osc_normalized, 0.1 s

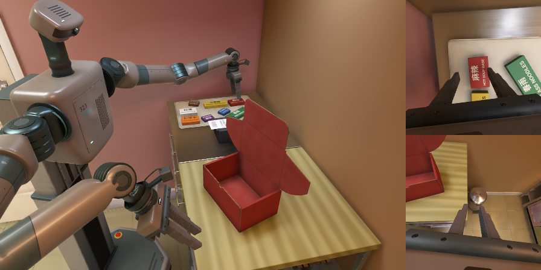R 551 -349 1152, 60 13 -79, 21 -98 0, 30. L 580 813 989, 13 9 -99, 45 -89 -2, 75. Base. Camera 651 -756 1745, -15 81 -56, 99 17 -2

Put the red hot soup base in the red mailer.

[0.000, 0.000, 0.000, 0.000, 0.000, 0.000, 0.52, 0.010, -0.040, -0.031, -0.011, -0.017, -0.041, -0.17, 0.000, 0.000, 0.000]
